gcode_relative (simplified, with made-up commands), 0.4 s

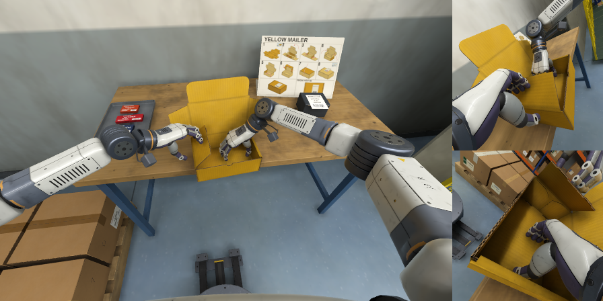R 595 -59 17, 0 1 -100, -20 98 1, 73, tips 17 2 124, 21 90 125, 3 90 125, -12 91 122, -27 91 109. L 544 101 121, 19 -39 -90, -63 66 -42, 61, tips 15 -9 124, 21 -84 126, 4 -86 125, -12 -86 122, -28 -88 109. Base. Head -2 49. Camera 125 -2 581, 66 -2 -75, -3 -100 0

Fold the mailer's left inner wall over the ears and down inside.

T1 G91 G1 X0.0 Y0.0 Z0.0 A0.0 B0.0 C0.0 S70.4
T2 G91 G1 X7.6 Y-10.1 Z-8.5 A4.5 B-1.7 C-15.8 S62.0
